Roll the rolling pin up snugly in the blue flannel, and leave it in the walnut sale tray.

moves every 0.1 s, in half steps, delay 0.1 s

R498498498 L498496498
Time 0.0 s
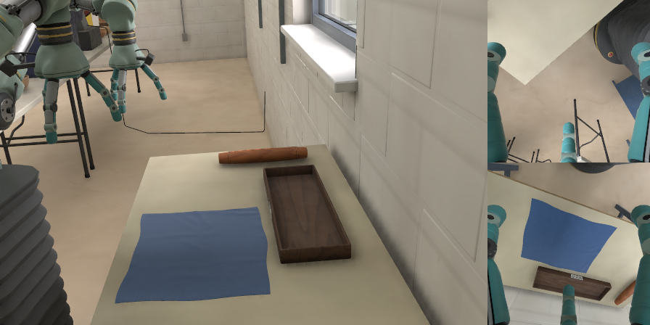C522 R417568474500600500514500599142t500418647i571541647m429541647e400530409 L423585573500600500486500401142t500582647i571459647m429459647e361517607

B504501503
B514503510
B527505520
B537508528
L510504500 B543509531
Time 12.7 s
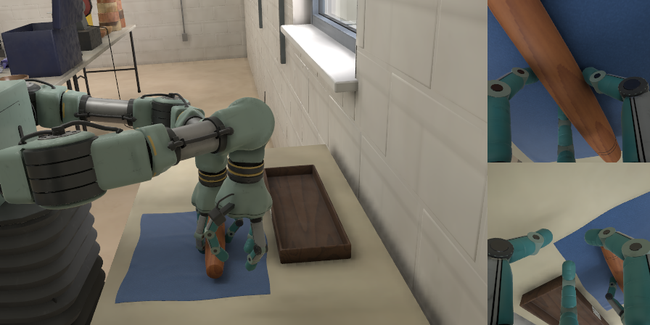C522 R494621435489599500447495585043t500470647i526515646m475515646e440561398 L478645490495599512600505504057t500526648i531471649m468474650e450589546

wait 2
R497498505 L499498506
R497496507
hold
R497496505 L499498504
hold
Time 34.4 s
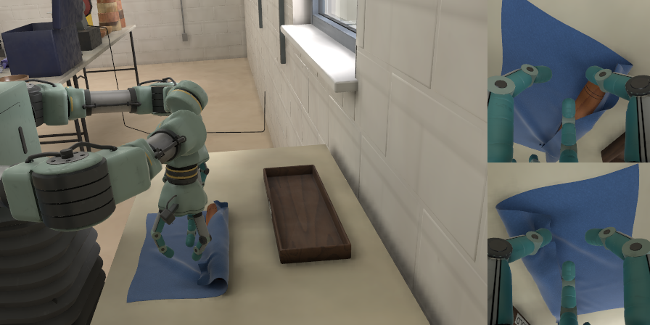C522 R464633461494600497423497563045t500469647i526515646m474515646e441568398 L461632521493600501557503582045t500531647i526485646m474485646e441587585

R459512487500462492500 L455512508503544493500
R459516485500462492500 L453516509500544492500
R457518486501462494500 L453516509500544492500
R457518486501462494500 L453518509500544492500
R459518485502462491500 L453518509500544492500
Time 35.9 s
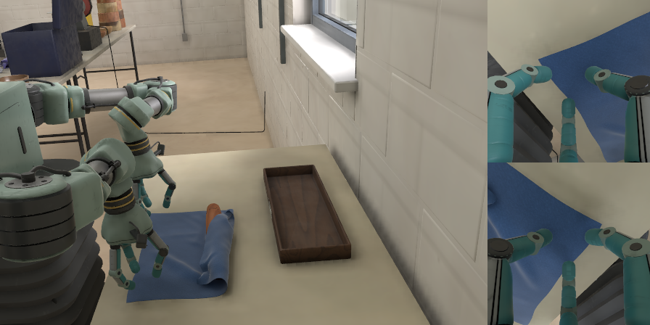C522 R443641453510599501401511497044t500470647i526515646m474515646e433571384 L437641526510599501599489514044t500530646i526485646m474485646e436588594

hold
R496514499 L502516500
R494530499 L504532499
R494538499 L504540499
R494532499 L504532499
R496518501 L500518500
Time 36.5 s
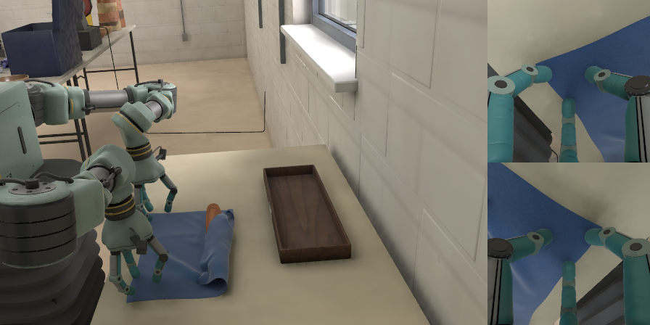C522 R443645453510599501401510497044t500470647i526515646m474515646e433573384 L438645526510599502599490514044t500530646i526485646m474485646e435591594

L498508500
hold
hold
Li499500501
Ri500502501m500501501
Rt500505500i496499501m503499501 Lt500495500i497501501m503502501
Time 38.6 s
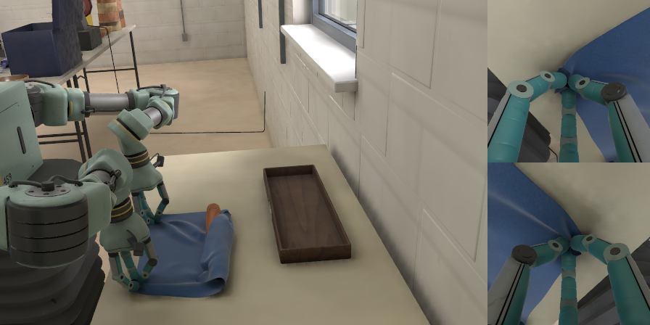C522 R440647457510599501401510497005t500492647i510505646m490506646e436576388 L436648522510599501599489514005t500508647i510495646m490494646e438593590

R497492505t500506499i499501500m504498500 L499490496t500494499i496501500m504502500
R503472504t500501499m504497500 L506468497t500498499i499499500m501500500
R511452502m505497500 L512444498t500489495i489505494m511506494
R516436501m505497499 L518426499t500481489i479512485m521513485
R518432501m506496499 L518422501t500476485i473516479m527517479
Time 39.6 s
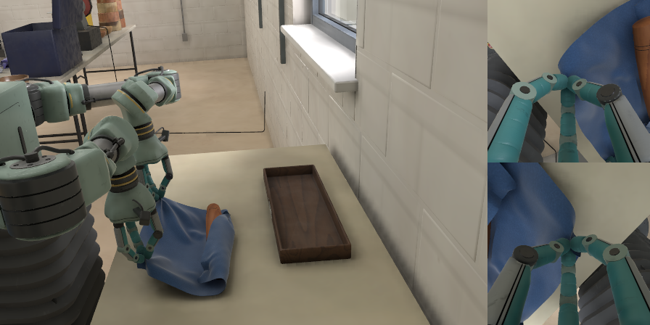C522 R445632458510599501401510497000t500494646i509505646m495503647e435566388 L442630521510599501599490514000t500505647i508496646m492494647e440580589

hold
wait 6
L489524498
L479548498
L473566499
L471568499
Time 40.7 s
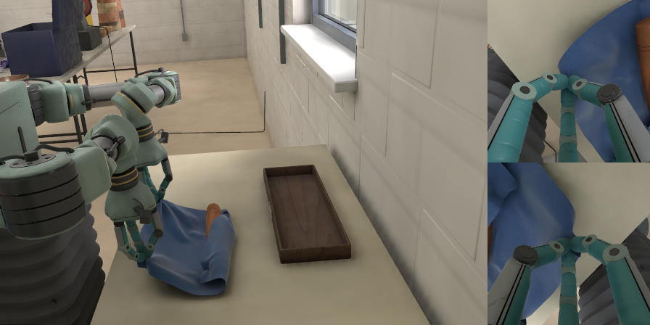C522 R445632458510599501401510497000t500494646i509505646m495503647e435565388 L441633521510599501599490514000t500505647i508496646m492494647e440582589

L476562500
L480556500
L488536500
L492518500
hold
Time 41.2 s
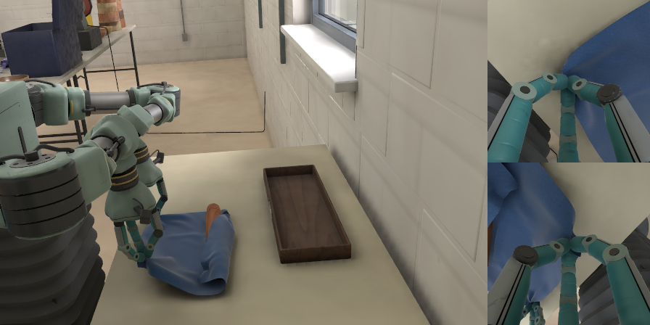C522 R445632458510599501401510497000t500494646i509505646m495503647e435565388 L437645521510599502599490514000t500505647i508496646m492494647e439591589

hold
L498498500
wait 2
Lt500483488i479512484m521514483
L498496502t500500495i495503494m505505493
Lt500516499i510494500m490496499
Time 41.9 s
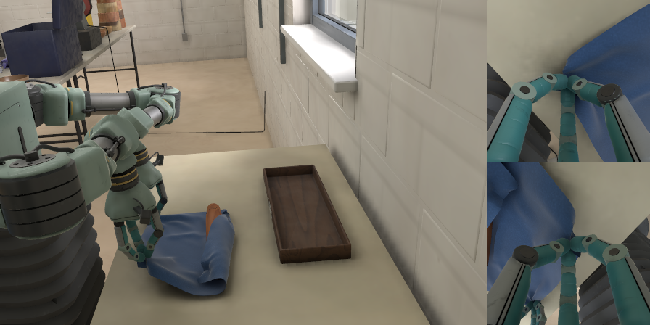C522 R445632458510599501401510497000t500494646i509505646m495503647e435565388 L436646521510599501599490514001t500506647i508496646m492494646e438592589

L498494502t500520500i514490501m486492501
Lt500520502i516489503m484491503
L498494502t500508500i509495501m492495501
L508468500500494502500t500501500i503499500
L524432500499484504500
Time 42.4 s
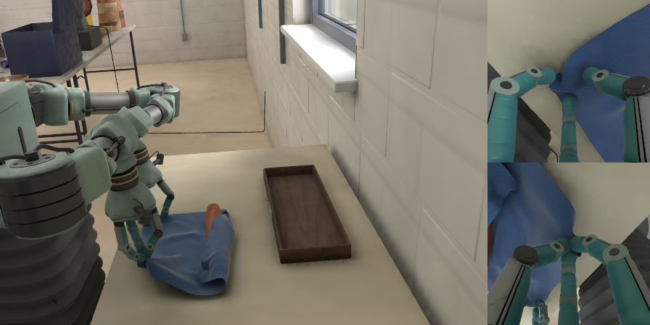C522 R445632458510599501401510497000t500494646i509505646m495503647e435565388 L437646521510599501599490514037t500527646i523487646m477487646e438592590

L555420502497474507500
L587434508497470507500e500466508
L612458514497470507500
L623474518497470507500
L629486515497470507500
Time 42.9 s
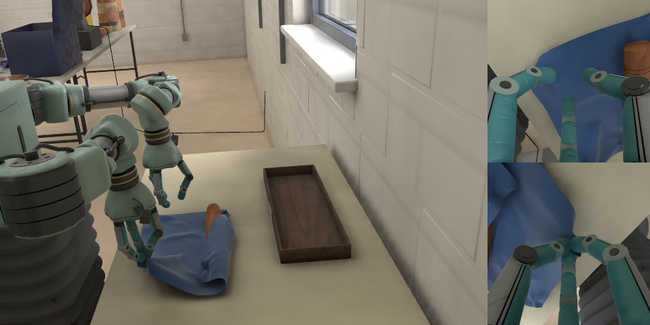C522 R445632458510599501401510497000t500494646i509505646m495503647e435565388 L452634523505600501595494531036t500526646i523487646m477487646e439584590

L628492513499470506500
L630498510499472504500
L627504507499474504500
L598506504498480502500
L558504503
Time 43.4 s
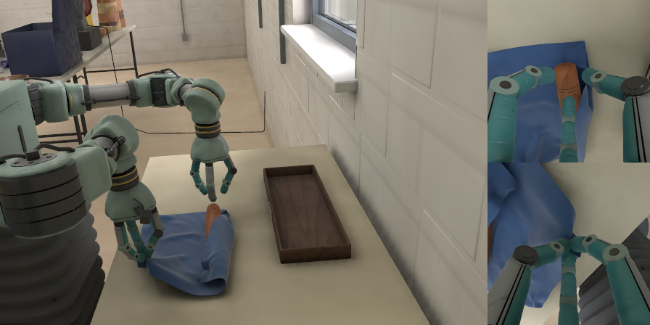C522 R445632458510599501401510497000t500494646i509505646m495503647e435565388 L478633525500600500587500550036t500526646i523487646m477487646e441582585

hold
hold
L498498500
hold
hold
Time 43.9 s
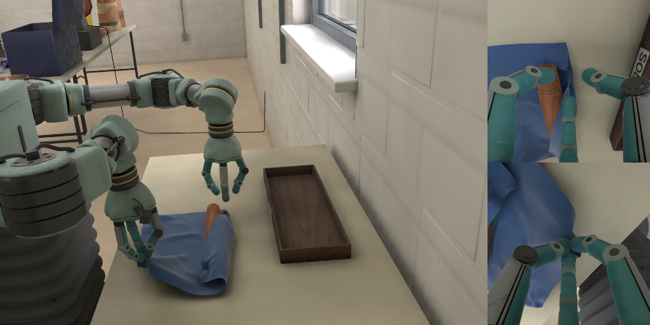C522 R445632458510599501401510497000t500494646i509505646m495503647e435565388 L483634525500600500585500553036t500526646i523487646m477487646e443581582

hold
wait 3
L494530503
L491560506
L491576506
L494568503
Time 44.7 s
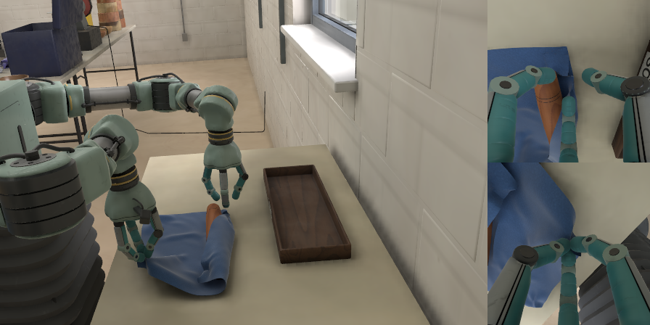C522 R445632458510599501401510497000t500494646i509505646m495503647e435565388 L483640525500600500585500553036t500526646i523487646m477487646e443584583

L496542501
hold
L498504498
hold
hold
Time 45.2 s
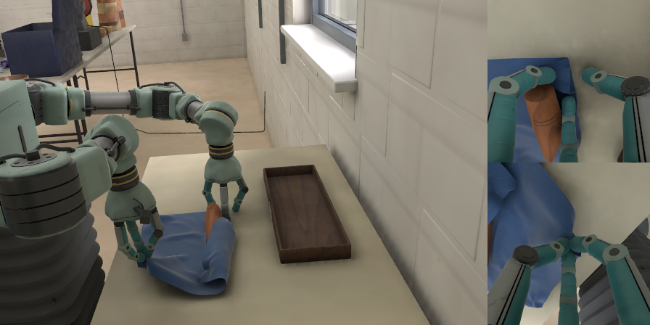C522 R445632458510599501401510497000t500494646i509505646m495503647e435565388 L483647526500600500585500553036t500526646i523487646m477487646e442590583

hold
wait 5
L496496503t500495500i496502500m503502500
L497496505
L495496507t500495500i496502500m504502500
L495496507t500495500i496502500m504502500
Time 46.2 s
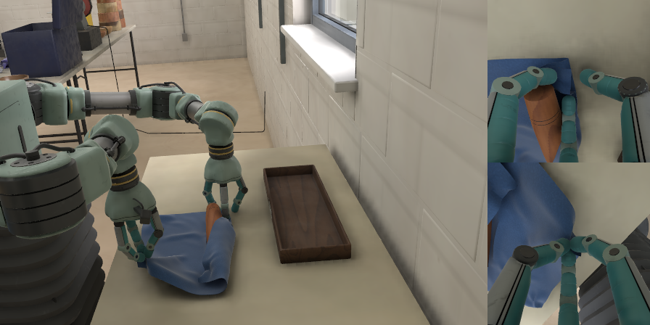C522 R445632458510599501401510497000t500494646i509505646m495503647e435565388 L482647526500600500585500553031t500522646i521488646m479488646e442590583

L495496507t500496500i496502500m504502500
L495496507t500495500i496502500m504502500
L495496507t500495500i496502500m504502500
L495496507t500495500i496502500m504502500
Lt500495500i496502500m504502500
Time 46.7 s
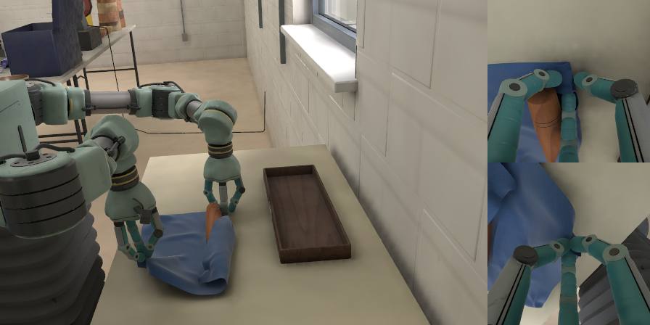C522 R445632458510599501401510497000t500494646i509505646m495503647e435565388 L482647527500600500585500553018t500515646i515491646m484491646e441590584

Lt500495500i496502500m504502500
Lt500495500i496503500m504503500
Lt500495500i496503500m504503500
Lt500495500i496503500m504503500
L498496500t500495500i495502500m505503500
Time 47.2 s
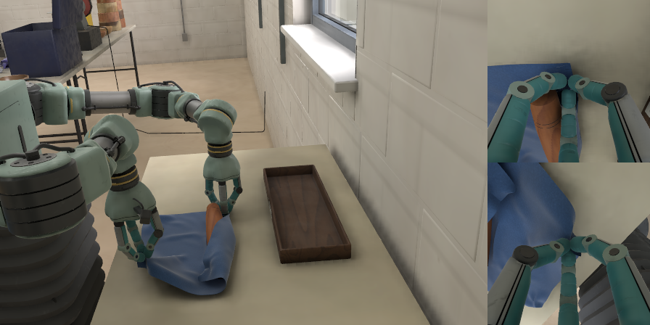C522 R445632458510599501401510497000t500494646i509505646m495503647e435565388 L482647528500600500585500553004t500507647i510495647m490494647e441590585

L498482500t500494500i495503500m506503500
L498466500t500494499i494503499m507504499
L493452497i493504499m503502498
L491450494t500491496i491505495m511507494
L491462494t500483491i481511487m522513486
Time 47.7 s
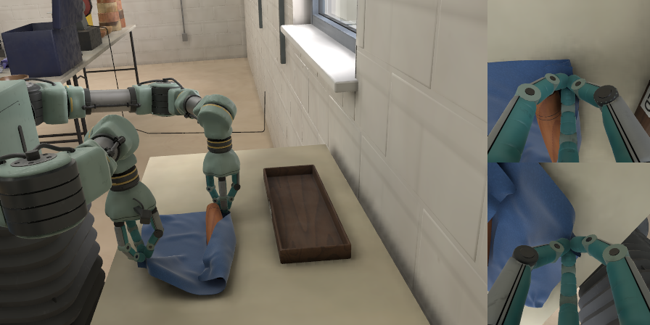C522 R445632458510599501401510497000t500494646i509505646m495503647e435565388 L482643528500600500585500553001t500505649i507496649m490493650e441587585

Lt500476484i472516477m530519477
Lt500474482i470517474m532520474
hold
Lt500475483
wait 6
L493472505
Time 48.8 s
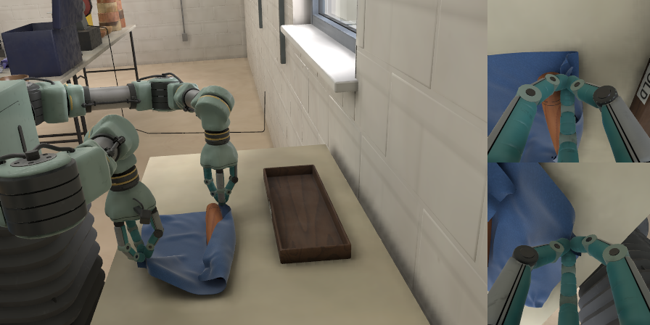C522 R445632458510599501401510497000t500494646i509505646m495503647e435565388 L481638527500600500585500553000t500504648i506496649m491493649e441584585

L484450511
L460450516
L438474516e484502532
L427508514
L430530509
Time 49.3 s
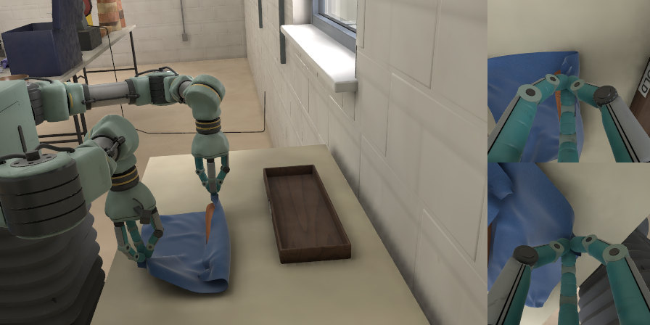C522 R445632458510599501401510497000t500494646i509505646m495503647e435565388 L474632529500600500585500553000t500504648i506496649m491493649e440581589

L442542505
L455544500
L471532499
hold
hold
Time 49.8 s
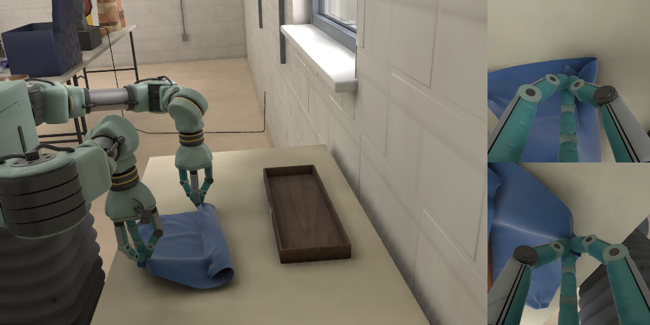C522 R445632458510599501401510497000t500494646i509505646m495503647e435565388 L465640530500600500585500553000t500504648i506496649m491493649e436588593

hold
hold
hold
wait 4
L494500501t500477485i473516477m529519477
L490502500t500493492i487508487m515511487
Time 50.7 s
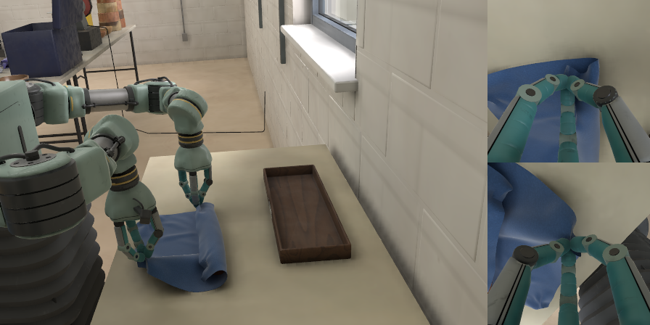C522 R445632458510599501401510497000t500494646i509505646m495503647e435565388 L465640530500600500585500553000t500504648i506496649m491493649e436589594

L488502500t500514498i508496496m494498496
L482498499500502500500t500522500i519489499m483492498
L458480494502514498500t500520500i521486501m482490500
L432462484501528494500t500516500i515491502m487492501
L421466478502538491500t500507500i506497501
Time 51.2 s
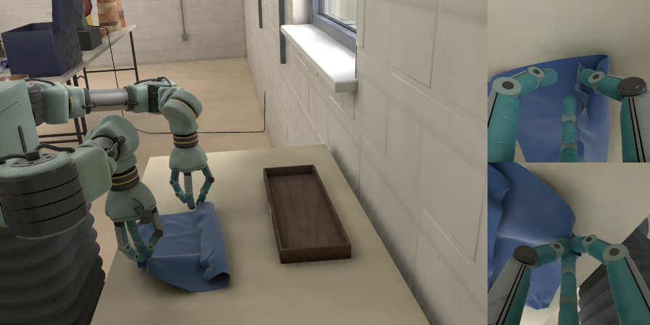C522 R445632458510599501401510497000t500494646i509505646m495503647e435565388 L460640529501600500587499549037t500525646i523486646m476487646e436589594

L420482474502544491500m499499500
L424502474503546493500
L427510471503546493500i499500500
L429512470502546491500
L432512472502544491500
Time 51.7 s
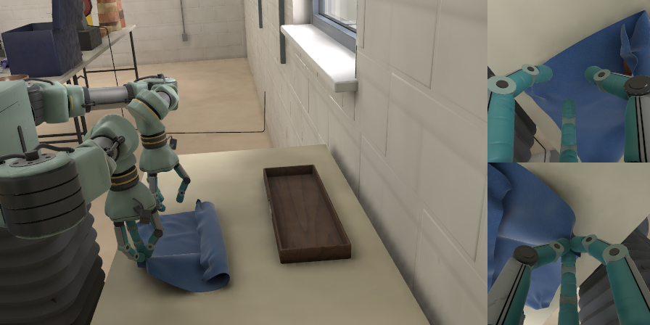C522 R445632458510599501401510497000t500494646i509505646m495503647e435565388 L445638524507600501598493520045t500530647i526485647m474485646e437586593

L450508481501532494500
hold
hold
hold
hold
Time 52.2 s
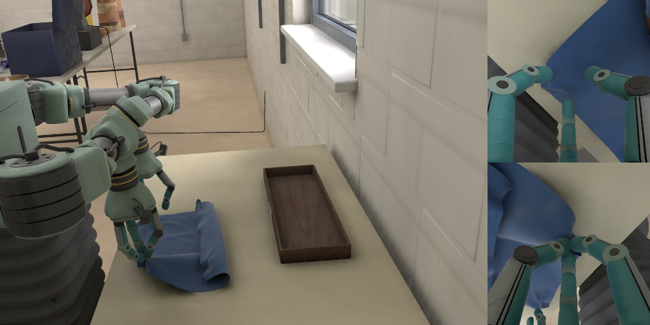C522 R445632458510599501401510497000t500494646i509505646m495503647e435565388 L437639521511599500599489503044t500530647i526485647m474485646e439587590

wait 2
L488514482500510500500
L481530465500520500500
L481546465500522500500
L488548478
L495534493
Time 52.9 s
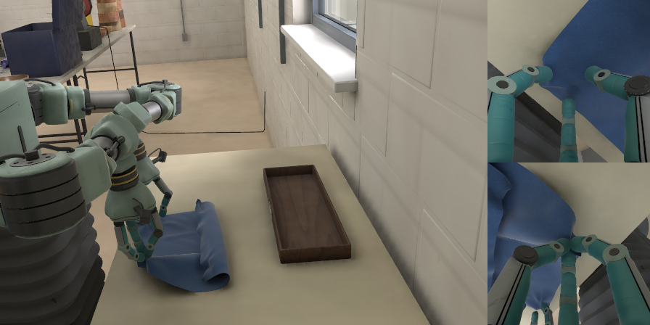C522 R445632458510599501401510497000t500494646i509505646m495503647e435565388 L436643517510599500599490495044t500530647i526485647m474485646e440590586

hold
hold
hold
hold
Li501498501
hold
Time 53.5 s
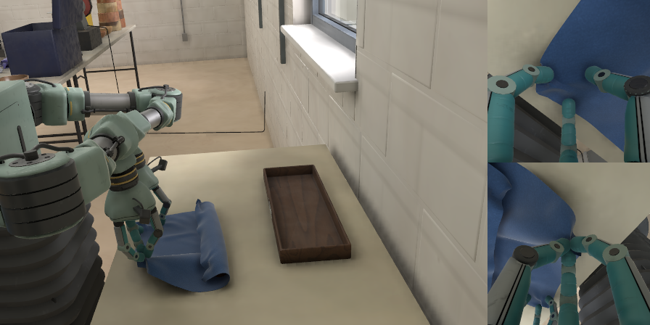C522 R445632458510599501401510497000t500494646i509505646m495503647e435565388 L435647516510599500599490492044t500530647i525486646m474485646e440592585

R500498500
Li501498502
Lm500501501
Li501497502
hold
Li502497502
hold
L498506498t500494500i497501501m505503500
L495506497i496501501
L495506495t500494500i496502501m505503500
L495504493t500494500i496501501m505502500
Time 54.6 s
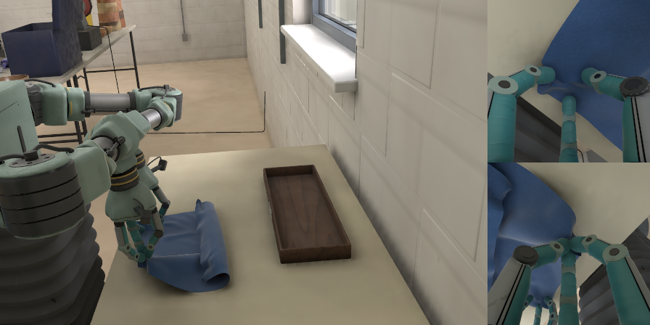C522 R445632458510599501401510497000t500494646i509505646m495503647e435565388 L435647516510599500599490492035t500525647i523488646m478488647e441592585

L495504493t500494500i496501501m505502500
L495504493t500494500i496500501m505502500
L493504493t500494500i496500501m504503500
L493504493t500494500i497500501m504503500
L493504493t500494500i497500501m504503500
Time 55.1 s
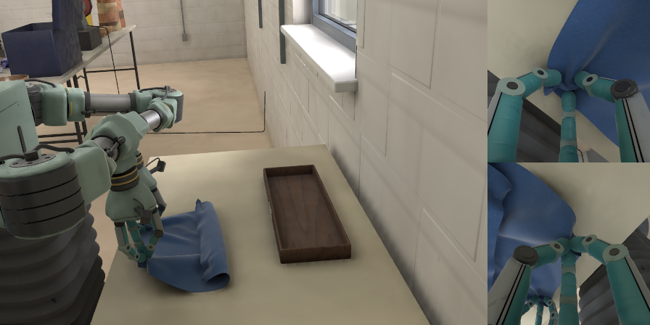C522 R445632458510599501401510497000t500494646i509505646m495503647e435565388 L434647514510599499599490492018t500516647i517492646m485491647e441593583

L493504493t500494499i497500501m504502500
L493504493t500494499i497500501m504502500
L493504493t500495500i497500501m504502500
L493502493t500496500i497500501m504502500
L493502493t500495500m504502500
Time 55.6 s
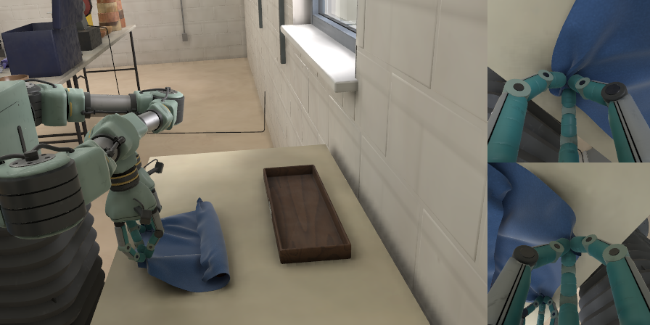C522 R445632458510599501401510497000t500494646i509505646m495503647e435565388 L433647513510599499599489492005t500508647i512495645m491495646e442593581

L493504493t500494499i497500501m504502500
Lt500498499i496500501m501500500
L499488496
L508456499t500489494i491503495m511507493
L520426498t500481490i482508488m521512486
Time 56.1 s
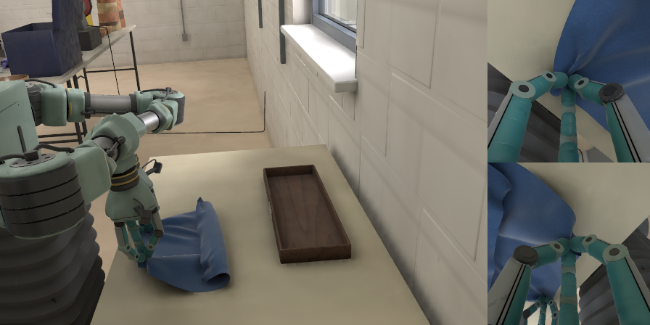C522 R445632458510599501401510497000t500494646i509505646m495503647e435565388 L433647512510599499599490492003t500507648i510496647m491494647e443593580

L529404501t500475485i476513481m527517478
L525416501t500477485
L516446501i478511483
L506474501
hold
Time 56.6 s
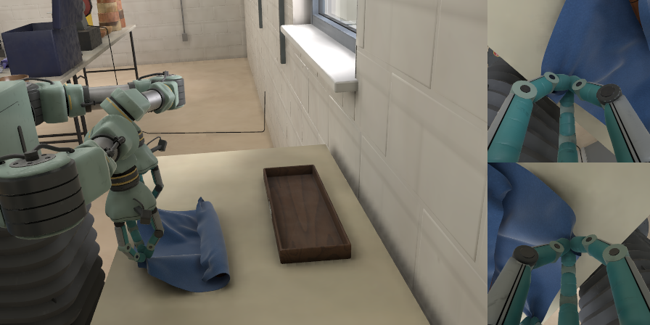C522 R445632458510599501401510497000t500494646i509505646m495503647e435565388 L437632512510599499599490492000t500505647i507499644m493493647e444582580

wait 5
R496498501
hold
hold
hold
R527464503 L523464506
R558430505 L552432509
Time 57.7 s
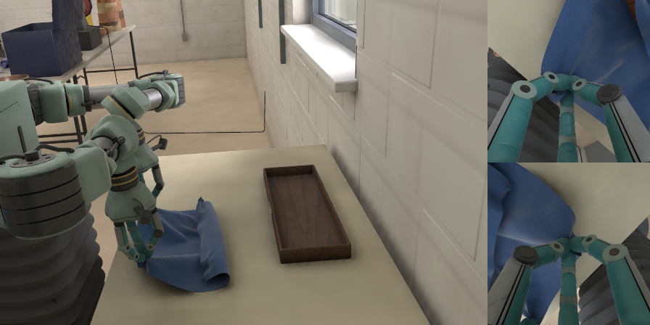C522 R445632458510599501401510497000t500494646i509505646m495503647e435565388 L438632512510599499599490493000t500505647i507499644m493493647e444581580

R589410510 L582412515
R604412511 L599416518
R614430513 L612432520
R625448513 L622452520
R631472514 L626476521
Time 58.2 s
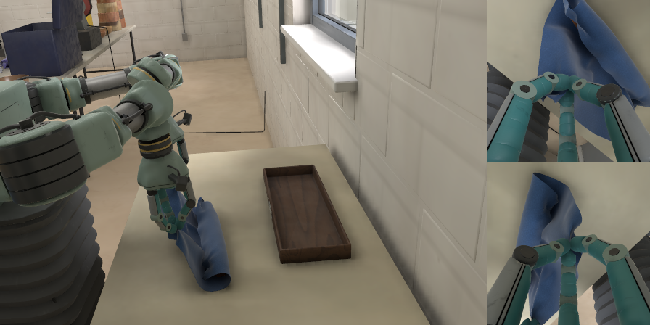C522 R465617460510600501401510497000t500494646i509505646m495503647e435556392 L456617515510600499599490493000t500505647i507499644m493493647e442570584

R633496514 L628498523
R629524517 L624524522
R621548518 L618546521e515532473
R607572519 L603570519
R592588515 L589586518
